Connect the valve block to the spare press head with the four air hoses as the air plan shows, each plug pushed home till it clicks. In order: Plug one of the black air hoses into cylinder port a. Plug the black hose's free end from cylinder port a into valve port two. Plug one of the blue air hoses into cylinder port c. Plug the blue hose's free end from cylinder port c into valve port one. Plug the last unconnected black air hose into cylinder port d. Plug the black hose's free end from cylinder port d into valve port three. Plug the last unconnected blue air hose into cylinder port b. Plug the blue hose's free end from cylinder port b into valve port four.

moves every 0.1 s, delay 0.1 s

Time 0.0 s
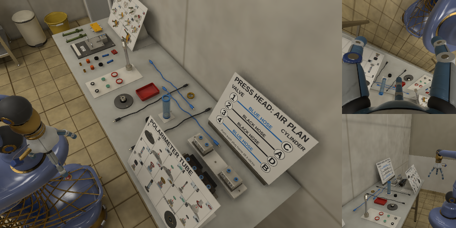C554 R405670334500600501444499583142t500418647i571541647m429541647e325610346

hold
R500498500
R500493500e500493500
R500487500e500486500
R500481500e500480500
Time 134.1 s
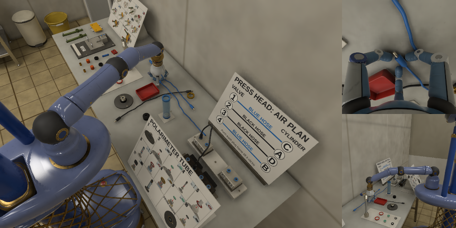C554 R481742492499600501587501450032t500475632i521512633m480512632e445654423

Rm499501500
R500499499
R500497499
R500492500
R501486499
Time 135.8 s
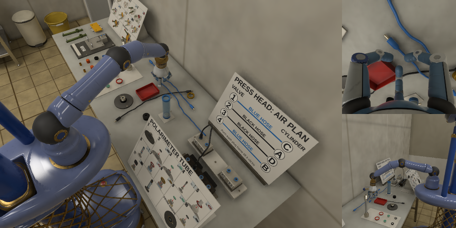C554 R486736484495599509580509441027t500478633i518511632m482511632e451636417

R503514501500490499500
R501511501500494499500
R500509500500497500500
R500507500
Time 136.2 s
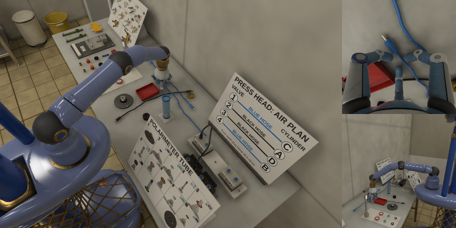C554 R487741484494600508587509452028t500478633i519511633m482511632e452642417

R500505500
hold
hold
Rt500504500i498498500m501499501
Rt500506500i496497500m503498501
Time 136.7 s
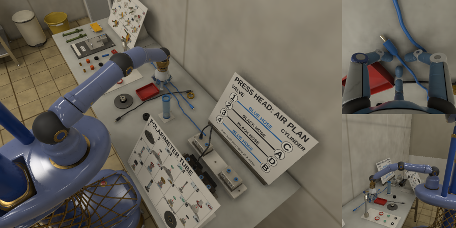C554 R487743484494600508587509452028t500478633i519511633m482511632e453644418

hold
Rt500504500i495498500m504498501
Rt500504500i495498500m504498501
Rt500504500i495498500m504498501
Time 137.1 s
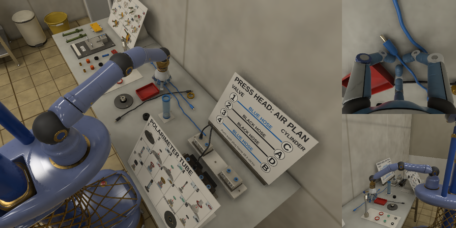C554 R487743484494600508587509452018t500484633i515508633m485509632e453644418

Rt500504500i495497500m504497501
Rt500504499m504497500
Rt500504497i495496496m505497497
Rt500510493i487492489m512493490
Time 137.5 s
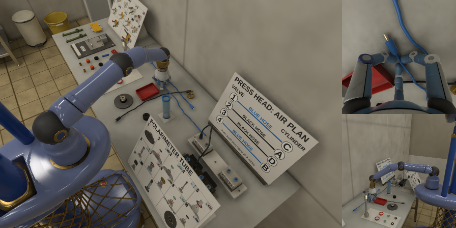C554 R487743484494600508587509452010t500487633i511507634m488507633e453644418

Rt500513490i482490484m517490485
Rt500511493i484491488m515492489
Rt500509494i486492490m512494492
Ri487492491m510494493
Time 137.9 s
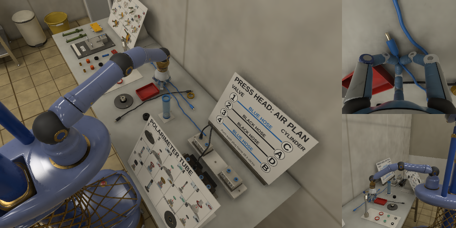C554 R487743485494600508587509452004t500490631i509506631m492504630e453644418

R500499500t500508495i488493491m510495493
R500498500i488493492m509495494
R500495500t500507495i489494492
R500491499t500507496i490494493m508496495
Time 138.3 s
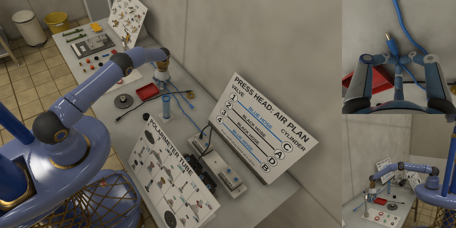C554 R487743485494600508587509452005t500490632i510506632m492504631e453644418

R500488499t500506496
R500485500m507497495
R500481500i491495494
R499479500t500506497m507497496
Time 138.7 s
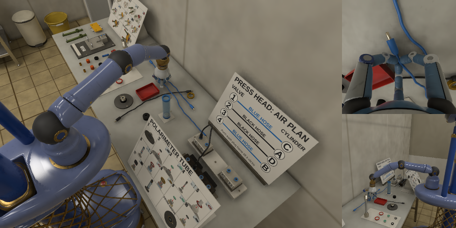C554 R487738484494600508587509452005t500489632i510505632m491504631e452640417

R500480500
R500487500t500505497m506497496
hold
Ri492495495m506497496
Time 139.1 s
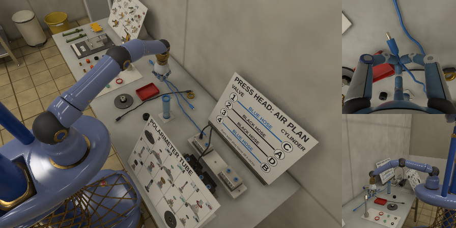C554 R487730484494600508587509452005t500490632i510506633m491504631e452635416

hold
hold
Rt500504497i493496495m506498497
R501495498m505498497
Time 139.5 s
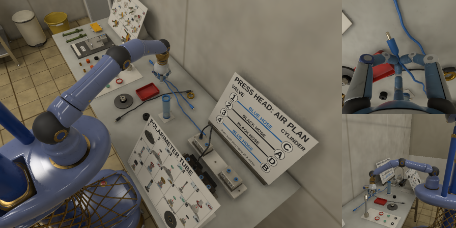C554 R487730484494600508587509452005t500490632i510506633m491504632e452635416

R505475490499500499500i493496496
R509455482498500498500
R511446477
R511446476498499499500
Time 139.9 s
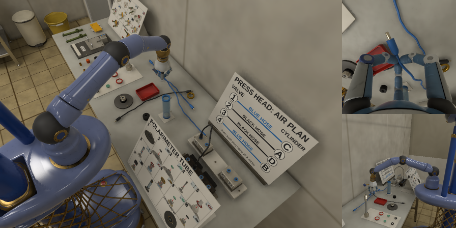C554 R489721481496600507587507452005t500490632i510506633m491504632e451626413

R509446475497498499500m505499497
R507447475497495499500t500504498
R505453477497484498500
R503460479498473498500
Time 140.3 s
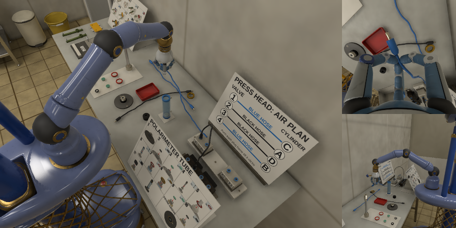C554 R493698470497600505589504455005t500490632i510506633m491504632e449610405

R502464481498466499500
R502464481498464499500e502484481
R502465482498463499500t500503498
R501465481499462499500m505499498
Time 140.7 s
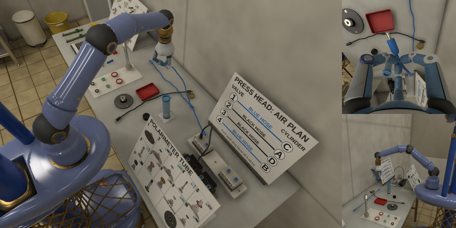C554 R494682462499600502600501498005t500490632i510506633m491504632e449601397

R501465482499463499500i494496497
R502465482499464499500m504499498
R502466481499463500500
R502466481499463501500
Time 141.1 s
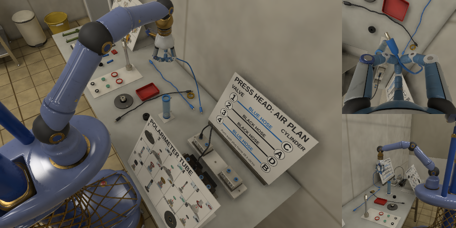C554 R495667454501600501586499551005t500490633i510506633m491504632e447594388

R502465482499463500500i495497497m504500498
R501466482500463500500
R501465482500463500500t500502498m504500498
R502466481499463500500m503500498
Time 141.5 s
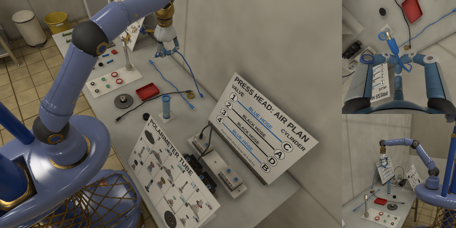C554 R495653447500600500546499589005t500490633i510506633m490503632e446589381

R504470481499463500500
R508477482500464500500
R517492481500463500500m504500498
R525507480499463500500t500503498
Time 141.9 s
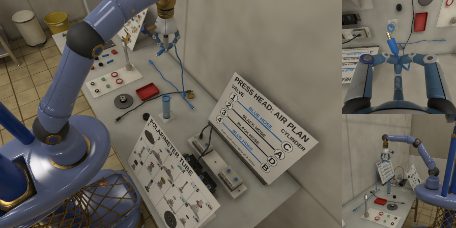C554 R497640439501600500494500600005t500489633i510506633m490503632e446587376

R530514480499463500500i494497497
R530515479500463500500
R530515479500463500500e521513488
R527513481500467500500e519513489
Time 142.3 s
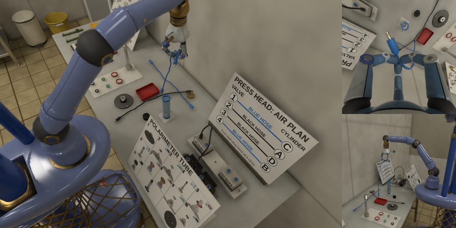C554 R509644430500600500442500582005t500490633i510506633m490503632e453590372

R516508489500480500500e510508494
hold
R500499500500499499500i495497497
hold
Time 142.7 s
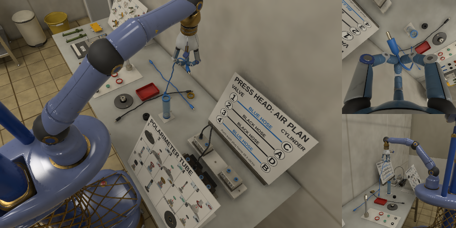C554 R516648426499600500420500560005t500490633i510506633m490503632e458594370

hold
R499500500
hold
hold
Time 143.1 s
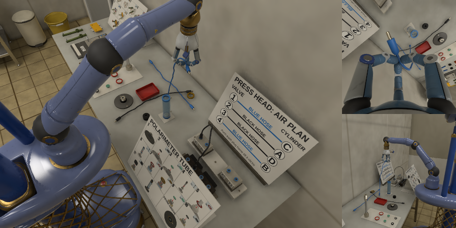C554 R516648426500600500420500560005t500490633i510506633m490503632e458594369

hold
hold
hold
R509504497
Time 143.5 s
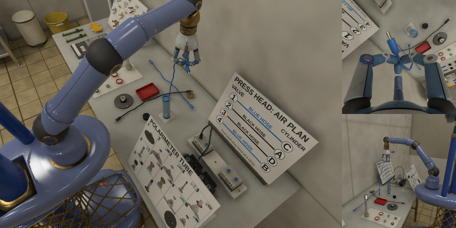C554 R516648426500600500420500560005t500490633i510506633m490503632e458594369

R518509494
R523513493
R521512493
R512507496
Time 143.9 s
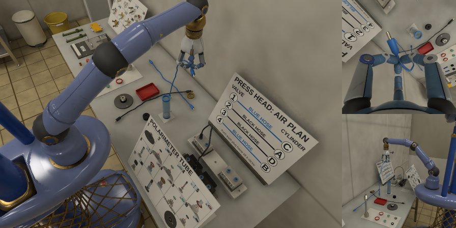C554 R523651424500600500420500560005t500490633i510506633m490503632e462598371

hold
hold
hold
hold
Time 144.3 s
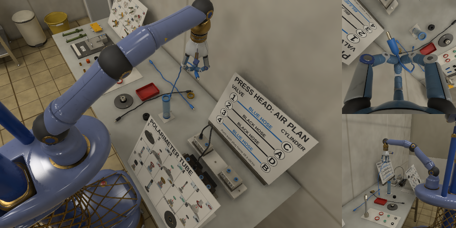C554 R526653423500600500420500560005t500490633i510506633m490503632e464600371

hold
hold
hold
hold
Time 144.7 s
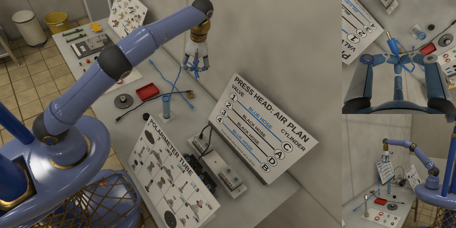C554 R526653423500600500420500560005t500490633i510506633m490503632e464600371

B500499500
B500498500
B500497500
B500497500
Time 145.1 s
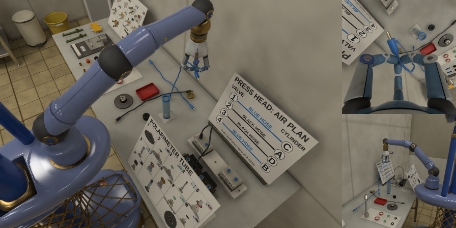C554 R526653423500600500420500560005t500490633i510506633m490503632e464600371

B500497500
B499497500
B499496500
R500499499 B500496500
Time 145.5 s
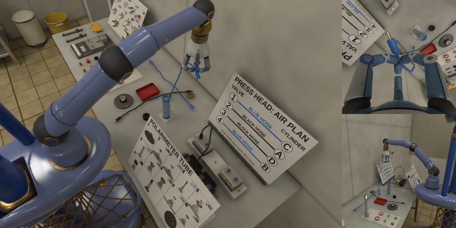C554 R527653422500600500420500560005t500490633i510506633m490503632e465600370

B500496500
B500495500
B500495500
B499495500
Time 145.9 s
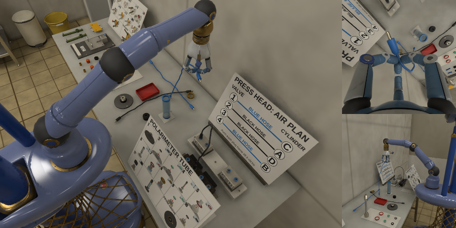C554 R528653420500600500420500560005t500490633i510506633m490503632e466600368

B499495500
B500495500
B500495500
B499494500
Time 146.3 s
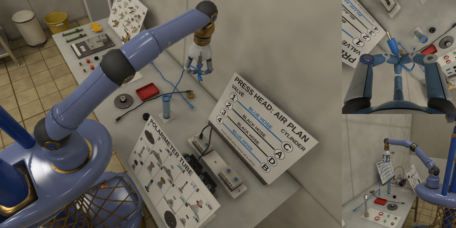C554 R529653418500600500420500560005t500490633i510506633m490503632e467600366

B499494500
B500494500
B500495500
B500495500
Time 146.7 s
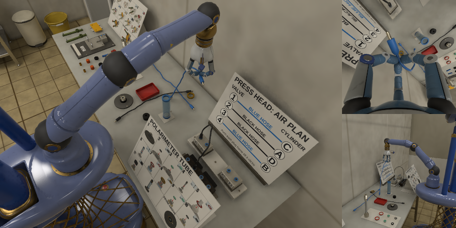C554 R530653416500600500420500560005t500490633i510506633m490503632e468600364

B499495500
B499495500
B500495500
B500495500
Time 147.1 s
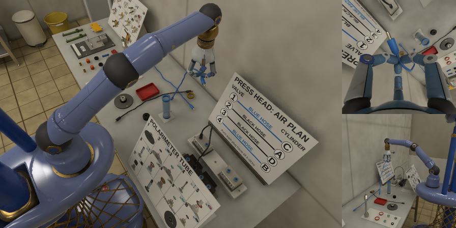C554 R531653414500600500420500560005t500490633i510506633m490503632e469600362

B500495500
B500496500
B500496500
B499496500
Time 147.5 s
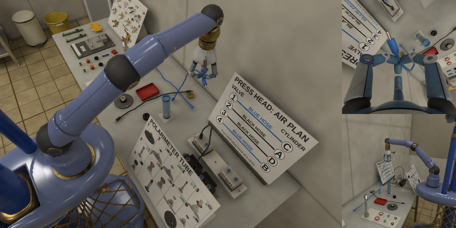C554 R532653412500600500420500560005t500490633i510506633m490503632e470600361

B499496500
B500497500
B500498500
B500498500
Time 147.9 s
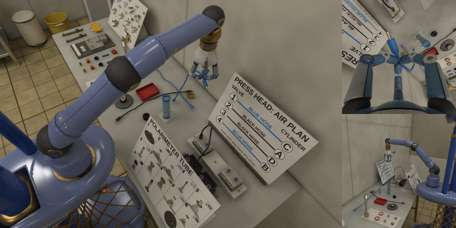C554 R533653411500600500420500560005t500490633i510506633m490503632e471600359

hold
B500498500
hold
hold
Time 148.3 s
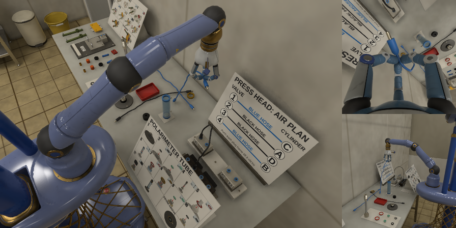C554 R534653411500600500420500560005t500490633i510506633m490503632e472600359

hold
B500499500
B500497500
B499496500
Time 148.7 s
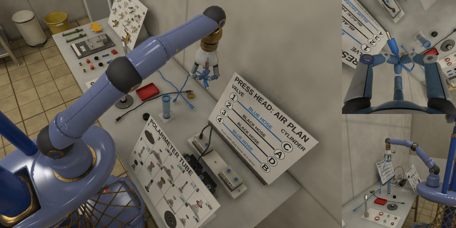C554 R534653410500600500420500560005t500490633i510506633m490503632e472600359

B499494500
B500493500
B500492500
B499491500
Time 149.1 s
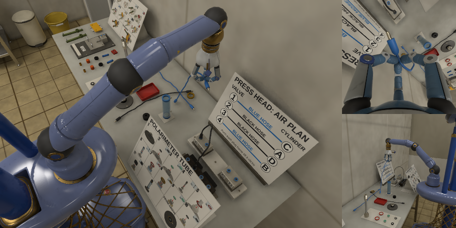C554 R535653408500600500420500560005t500490632i510506633m490503632e473600357

B499490500
B499490500
B499490500
B499490500
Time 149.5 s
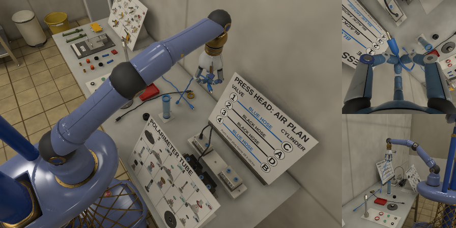C554 R537653405500600500420500560005t500490632i510506633m490503632e475600353

B500490500
B500490500
B499490500
B499491500
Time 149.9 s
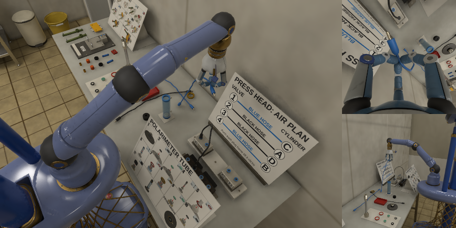C554 R540653401500600500420500560005t500490632i510506633m490503632e478600350

B499493500
B500494500
B500495500
B500496500
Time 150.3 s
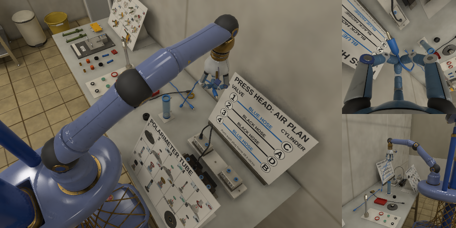C554 R541653399500600500420500560005t500490632i510506633m490503632e479600347

hold
hold
B500499500
B499497500
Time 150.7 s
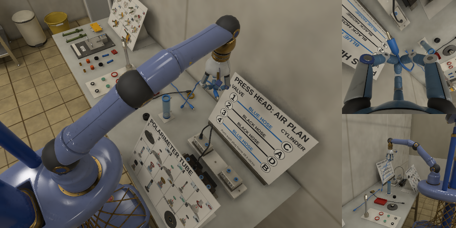C554 R542653398500600500420500560005t500490632i510506633m490503632e480600346

B499496500
B500495500
B500493500
B499492500
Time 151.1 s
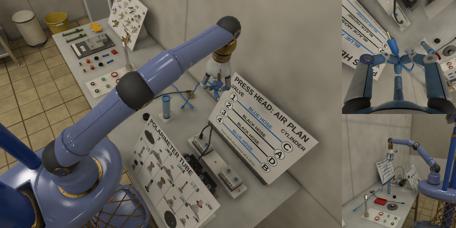C554 R543653396500600500420500560005t500490632i510506633m490503632e481600345

B499491500
B499491500
B499490500
B500490500
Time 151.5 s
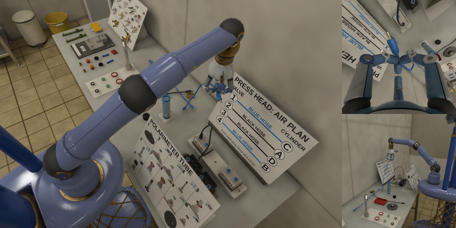C554 R545653393500600500420500560005t500490632i510506633m490503632e483600341

B500489500
B499489500
B499490500
B499491500
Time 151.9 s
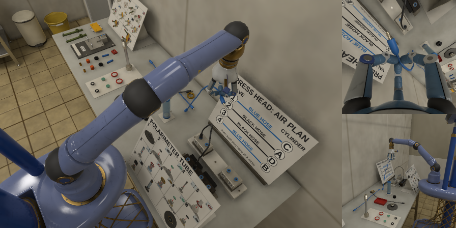C554 R547653389500600500420500560005t500490632i510506633m490503632e485600338

B499491500
B499492500
B500494500
B500495500
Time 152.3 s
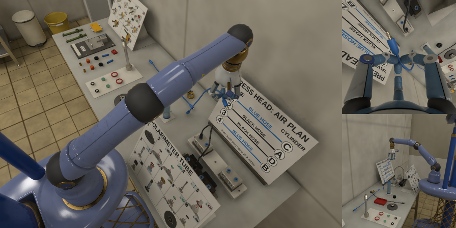C554 R549653386500600500420500560005t500490632i510506633m490503632e487600334

B500496500
B500497500
hold
hold
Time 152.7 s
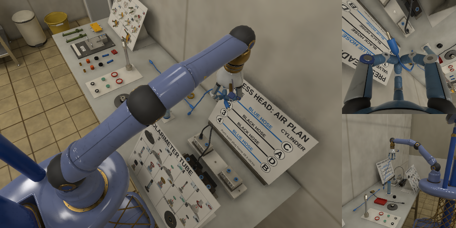C554 R550653385500600500420500560005t500490632i510506633m490503632e488600333

B500498500
B499496500
B499495500
B500494500
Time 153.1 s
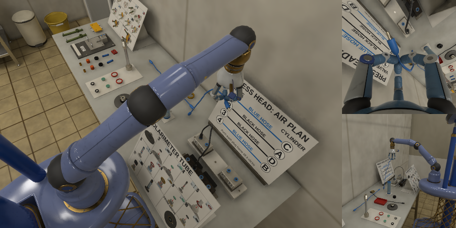C554 R551653384500600500420500560005t500490632i510506633m490503632e489600332

B500492500
B499491500
B499491500
B499490500
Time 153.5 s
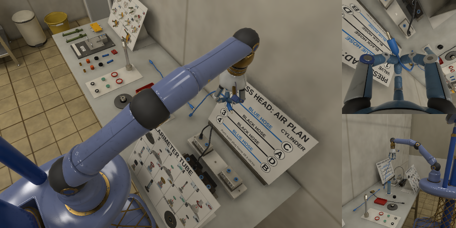C554 R553653381500600500420500560005t500490632i510506633m490503632e490600330

B499489500
B499489500
B499490500
B499490500
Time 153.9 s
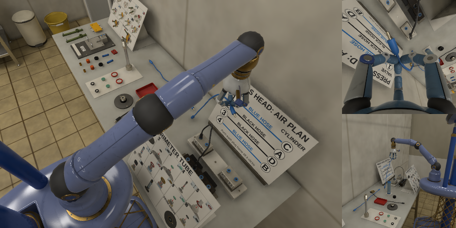C554 R555653377500600500420500560005t500490632i510506633m490503632e493600326

B500491500
B500491500
B499492500
B499493500
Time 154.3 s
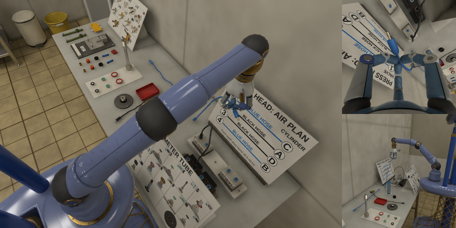C554 R557653374500600500420500560005t500490632i510506633m490503632e495600323

B500495500
B500496500
hold
hold
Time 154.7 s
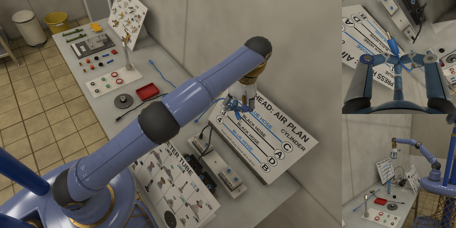C554 R558653372500600500420500560005t500490632i510506633m490503632e496600321

B500498500
B500496500
B500496500
hold
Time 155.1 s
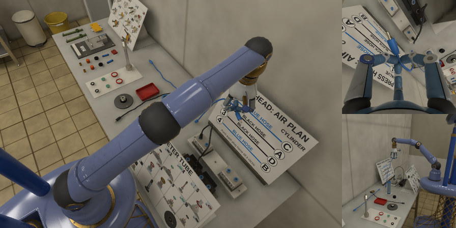C554 R559653372500600500420500560005t500490632i510506633m490503632e497600320

hold
hold
hold
hold
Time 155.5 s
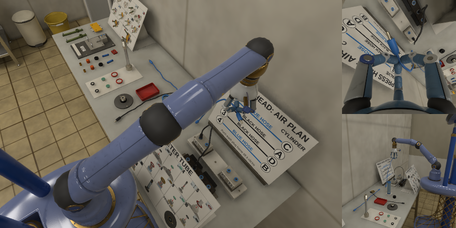C554 R559653371500600500420500560005t500490632i510506633m490503632e497600319

hold
R506514487500496500500
R513528473502491501500
R516534465509490503500
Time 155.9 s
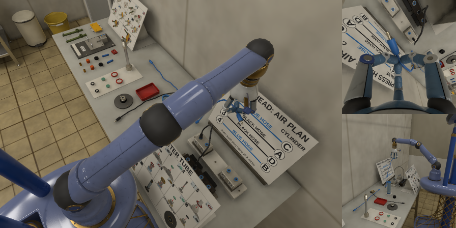C554 R560655369500600500418500558005t500490632i510506633m490503632e498600318

R516534464517490506500
R513536466525491509500
R510538468530492512500
R504541470533495513500
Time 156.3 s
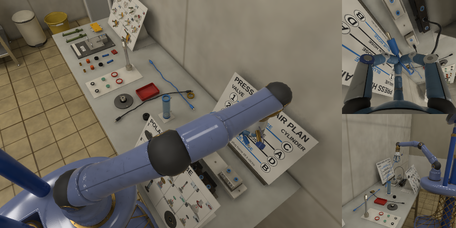C554 R566671355490597521412481543005t500490632i510506633m490503632e503604300

R499544474534499514500
R494546480534500515500
R491545488532500515500
R490539496527500512500
